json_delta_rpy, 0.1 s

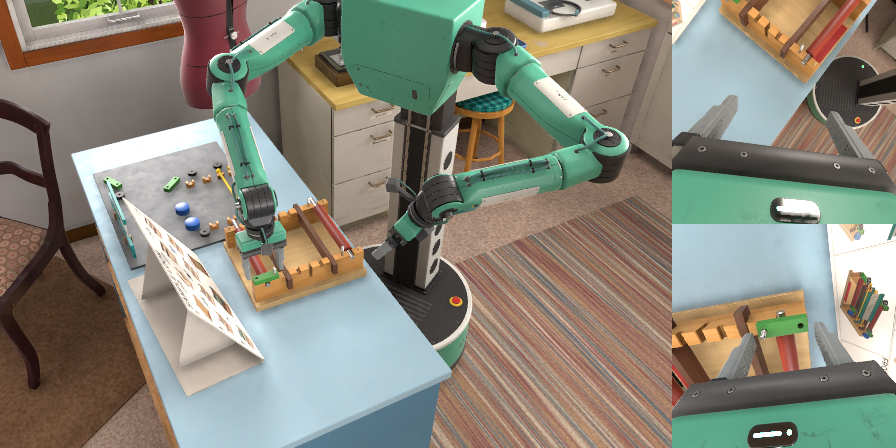R 703 -25 112, 1 1 -100, 85 -53 0, 73. L 562 246 236, -2 -53 -85, -100 4 1, 110. Base. Camera 1602 760 1267, -64 -41 -65, -54 84 0

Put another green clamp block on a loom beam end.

{"right": {"position": {"x": -7.4, "y": -17.7, "z": 9.5}, "rotation": {"roll": 0.0, "pitch": 0.0, "yaw": 1.4}}}
